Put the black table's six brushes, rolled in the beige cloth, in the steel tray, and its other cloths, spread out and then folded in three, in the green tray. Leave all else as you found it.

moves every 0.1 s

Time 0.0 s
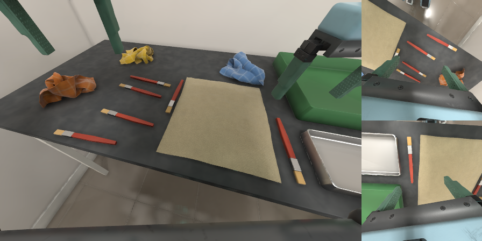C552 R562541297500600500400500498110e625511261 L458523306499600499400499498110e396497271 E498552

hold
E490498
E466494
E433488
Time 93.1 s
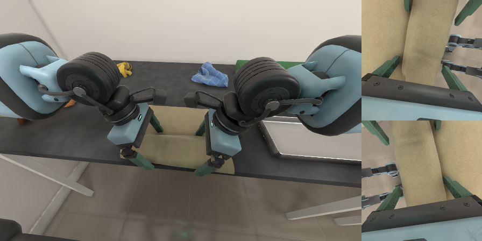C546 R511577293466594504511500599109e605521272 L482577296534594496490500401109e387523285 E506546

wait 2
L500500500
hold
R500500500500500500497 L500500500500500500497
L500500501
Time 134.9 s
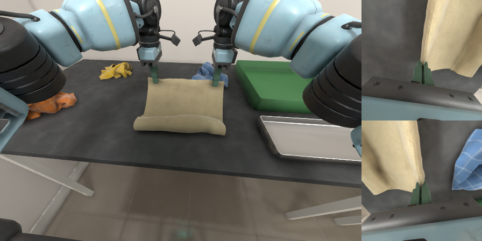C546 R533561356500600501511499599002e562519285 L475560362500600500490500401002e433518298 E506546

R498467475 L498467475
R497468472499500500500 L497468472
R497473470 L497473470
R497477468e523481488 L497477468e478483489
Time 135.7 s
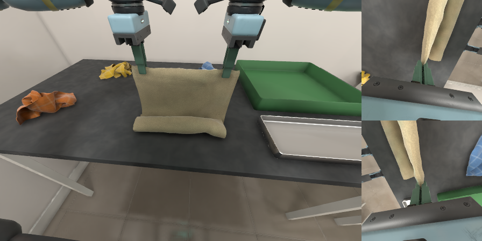C546 R530540329499600500511500599002e584503275 L472539335500600501489501401002e413504290 E506546

R497496464 L496496464
R497500464501500501500 L496499464500500497500
R497504465503500504500 L497503464502500495500
R496508466504499506500 L497508466503500493500
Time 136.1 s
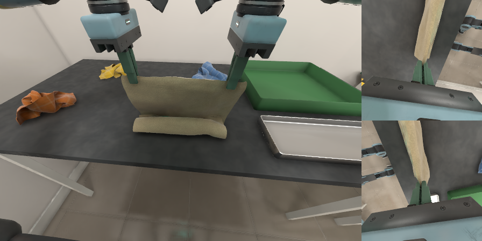C546 R529540313497600503511497599002e594501270 L471539319504600502490503401002e402504285 E506546

R497511468505499507500e527511491 L497510468504500492500e470515491
R497515470506500504500e523515495 L497515470505500495500e475517494
R497519472506500501500e516517499 L497519472505500498500e482518497
R498522475505500499500e511514500 L498521474505500499500e486514497
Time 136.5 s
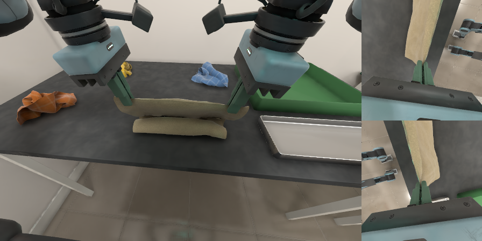C546 R527546299491599512510489599002e604507267 L469545305511599510490511401002e390510282 E506546

R498523479505500499500 L498522478505500499500
R498521484505500500500 L498521483504500500500
R499521487503500500500 L499521487503500500500
R500520490503500499500 L500520491503500500500
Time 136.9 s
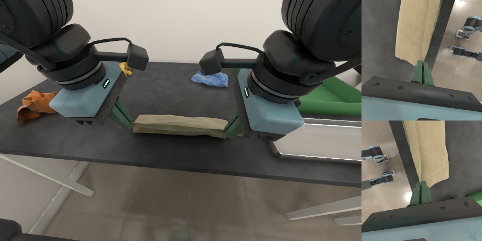C546 R526556291491598519510482598002e607511267 L468555297512598517490518402002e386514281 E506546

R500519492503500499500 L499519492503500499500
R499518495503500500500 L499518494503500499500
R500518497502500500500 L499518496502500500500
R500518499502500500500 L500519499502500500500
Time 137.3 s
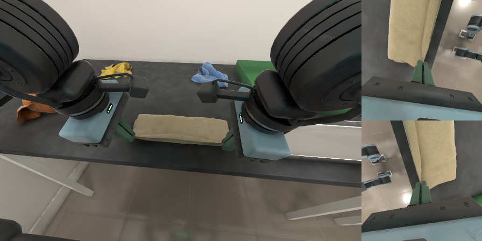C546 R526564289492597523510478597002e607514268 L468563295513597521490522403002e385518281 E506546

R500519501502500500500 L500519501502500500500
R500520502502500499500e500506502 L500519502502500500500e499505502
R500519502502500499500 L500518502502500500500
R500514501502500500500 L500514501
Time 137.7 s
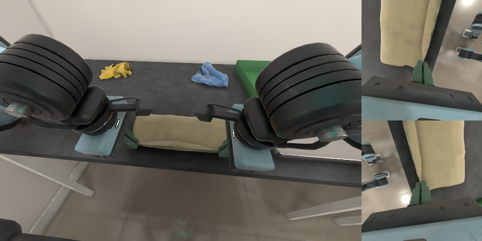C546 R526571289492596525510475596002e607517269 L468571295513596523490524404002e384521282 E506546

R500510500 L500510501501500500500
L500505500
R501501501
hold
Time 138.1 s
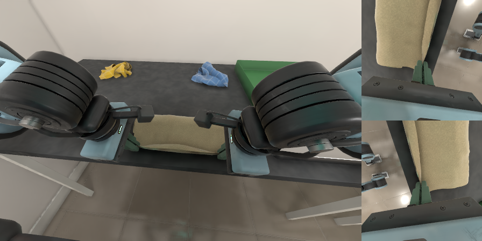C546 R526575289492596527510474596002e607519270 L468574295513596524490526404002e384522282 E506546

R500500500
hold
hold
R500503500 L500503500
R500505499 L500505500
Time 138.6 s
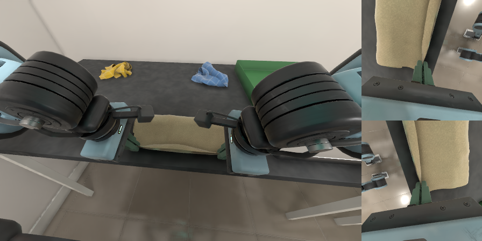C546 R526575289492596527510474596002e607519270 L468575295513596524490526404002e384523282 E506546

R500506499 L500506499
R500506499500500500510 L500506499500500500510
R500504499500500500508 L499503499500500500508
R500500499500500500512 L499500499500500500515
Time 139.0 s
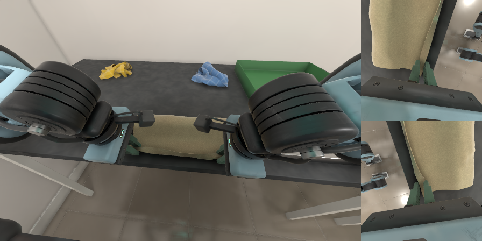C546 R526578289492596526510474596010e607520270 L468577295513596524490525404010e384524283 E506546

R500498498 L500498498
R500497497500500500510 L500498497500500500504
R500495497 L500496497
R500493496 L500492497499500499500
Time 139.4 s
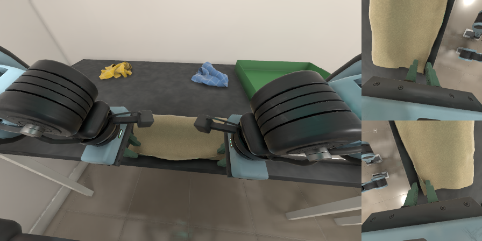C546 R526576288492596526510474596021e607519270 L468576294513596524490525404021e384523282 E506546

R500489495498500501500 L500489495498501499500
R499486495497499502503 L499487495498501499503
R499486496497499502500 L499485496497500498500
R499485498497500503515 L500484498496500498515
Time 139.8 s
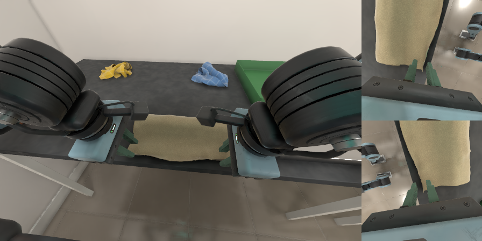C546 R526571286490597523510478597024e608517269 L468570292515597521490522403024e382521281 E506546

R498484503496500504500e504495495 L503484503496501497500
R496483510496499505517 L507483510495501496517
R493482519495499507500 L510482518493501495500e506496503
R491482526494499508517 L514483523492501494517
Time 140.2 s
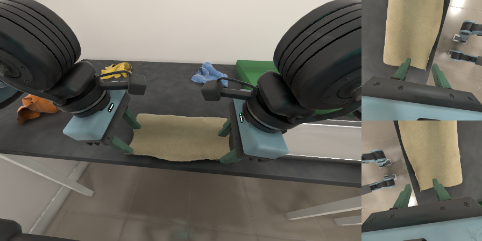C546 R524563290482597517511485598055e610517267 L470562296521597512490515402055e383520281 E506546

R490486528494499507500 L515486525493501494500
R490491527494499506508 L514491525494501494508
R490497526495499506500 L514497524495500495500
R491502525497500505507 L514502523496500496507
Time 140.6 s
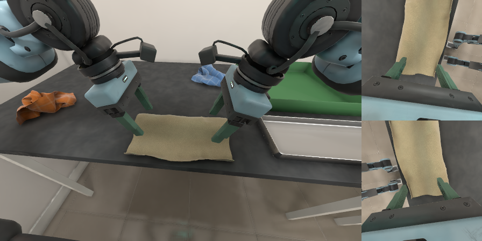C546 R520559302472596508510495599077e606520271 L477558307529596502490506401077e388521285 E506546

R491506524497500504500e490505508 L514506522496500497500
R491507523497500504506 L513508521496500497506
R493506518498500503500 L510507517498500497500
R495505512499500502500 L507505511499500498500
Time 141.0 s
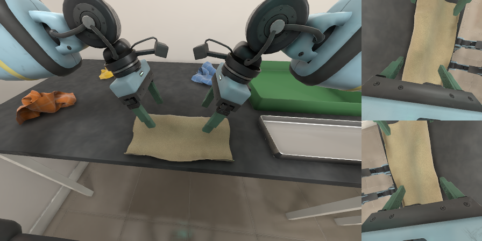C546 R516562312467594504510500599090e602523274 L482561315533594497489500401090e394525289 E506546

R497502506 L504502505e503499502
Le501497500
L500500500
hold
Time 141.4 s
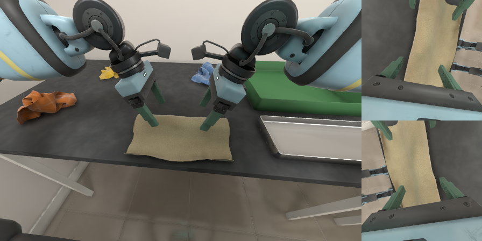C546 R516562313466594504510500599090e601524275 L484562317534594496490500401090e395525290 E506546

R500502500 L500501500
R499506501 L500505501
R497511503500500500496 L501511502500500500496
R495515504 L501516503
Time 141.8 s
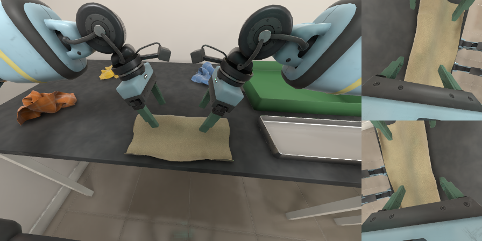C546 R515565314466594504511500599085e601525276 L484564317534594497490500401085e395526290 E506546

R496517503 L502518503
R498516502 L501516502
R499514501 L500514500
R500513500 L500513500
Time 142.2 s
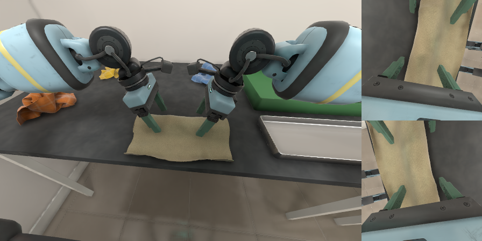C546 R514572315466594504510500599086e600528277 L484571318534594496489500401086e395529291 E506546

R501513500 L500512500
R501511500 L500511500
R500509500 L500509500
R500507500 L500507500
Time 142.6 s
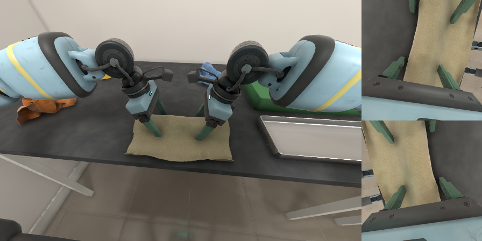C546 R514577315466594504510500599086e601531277 L484576318534594496490500401086e394532291 E506546

R500505500 L500505500
hold
hold
R500500500500500500494 L500500500500500500494
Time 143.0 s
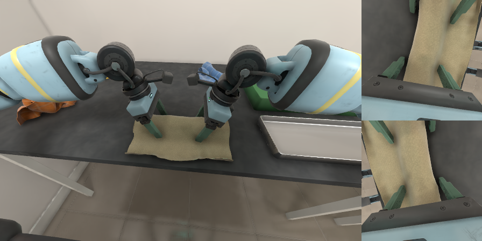C546 R514578315466594504510500599086e601532277 L484577318534594497490500401086e394532291 E506546

hold
hold
hold
R500500500500500500493 L500500500500500500493
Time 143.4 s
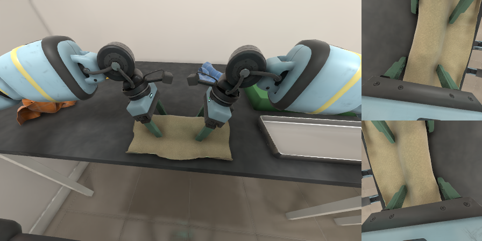C546 R514578315466594504510500599080e601532277 L484577318534594496490500401080e394532291 E506546

R500500501 L500500501
R500500501500500500492 L500500501500500500492
R500500501 L500500501
R500500501500500500494 L500500501500500500494
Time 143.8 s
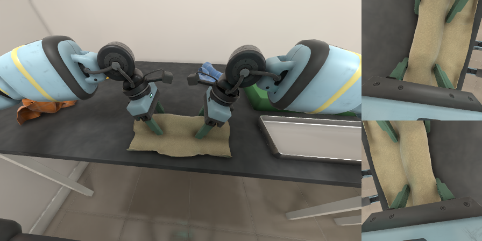C546 R514578315466594504510500599065e600532277 L484577318534594496490500401065e394532291 E506546

R500500501 L500500501
R500500501 L500500501
L500500501
hold
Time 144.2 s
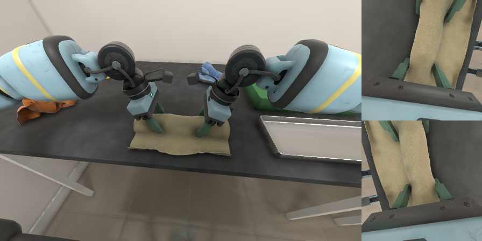C546 R514578316466594504511500599059e600532277 L484577319534594496490500401059e395533291 E506546

R500500500500500500493 L500500500500500500493
hold
R500500501 L500500501
hold
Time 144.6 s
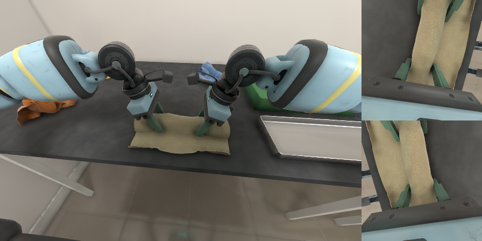C546 R514578316466594504511500599052e600532277 L484577319534594496490500401052e395533291 E506546

hold
hold
R500500500500500500496 L500500500500500500496
hold
R500500500500500500496 L500500500500500500496
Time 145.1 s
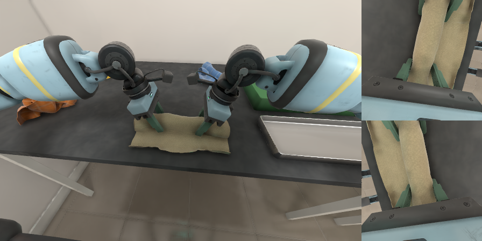C546 R514578316466594504511500599044e600532277 L484577319534594496490500401044e395533291 E506546

hold
R500500500500500500496 L500500500500500500496
hold
R500500500500500500496 L500500500500500500496
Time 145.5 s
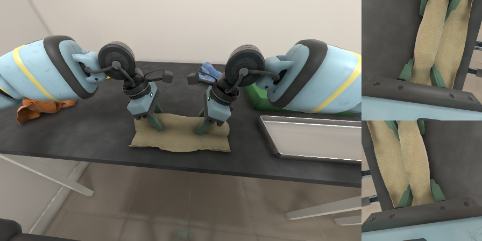C546 R514578316466594504511500599037e600532277 L484577319534594496490500401036e395533291 E506546

hold
R500500500500500500496 L500500500500500500496
hold
R500500500500500500496 L500500500500500500496
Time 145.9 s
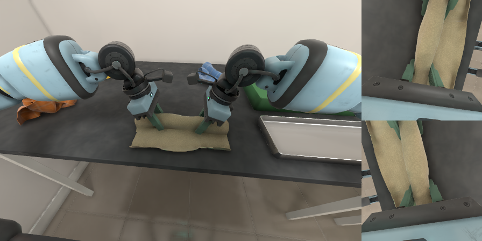C546 R514578316466594504510500599031e600532277 L484577319534594496489500401030e395533291 E506546

hold
R500500500500500500496 L500501500500500500496
hold
R500500501500500500496
hold
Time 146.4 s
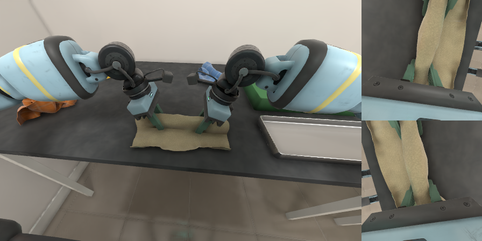C546 R514578316466594504510500599030e600532277 L484577319534594496489500401029e395533291 E506546

L500500500500500500496
hold
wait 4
R500497499 L500497499
R500494499 L500494499
